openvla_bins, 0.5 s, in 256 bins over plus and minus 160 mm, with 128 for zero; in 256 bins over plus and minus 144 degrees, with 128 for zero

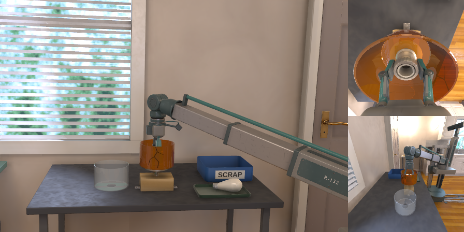R -73 166 1694, -3 99 15, 21 15 -97, 53. Base. Camera 561, 3 -99 -15

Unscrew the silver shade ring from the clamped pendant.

128 127 128 130 72 120 114 128 128 128
